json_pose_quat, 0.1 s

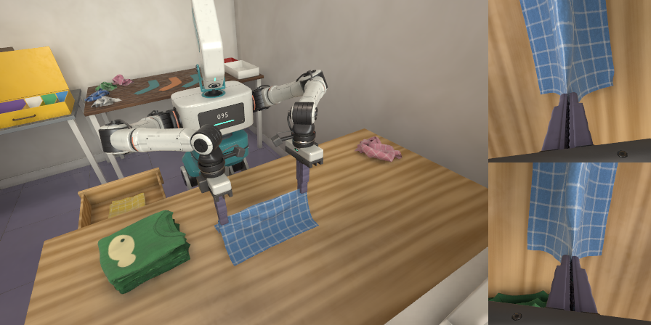R 552 -181 907, 12 0 -99, 99 -3 12, 2. L 562 100 907, 11 0 -99, -99 4 -11, 2. Base. Camera 1015 -308 1450, -74 33 -59, 45 89 -6
{"right": {"position": [0.552, -0.181, 0.907], "rotation": [0.041, 0.717, 0.694, 0.041], "gripper": 0.002}, "left": {"position": [0.562, 0.100, 0.907], "rotation": [0.040, -0.691, 0.721, -0.041], "gripper": 0.002}, "base": [0.000, 0.000, 0.000]}

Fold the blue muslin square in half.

{"right": {"position": [0.565, -0.182, 0.939], "rotation": [0.063, 0.716, 0.693, 0.062], "gripper": 0.000}, "left": {"position": [0.576, 0.100, 0.939], "rotation": [0.061, -0.690, 0.719, -0.064], "gripper": 0.000}}
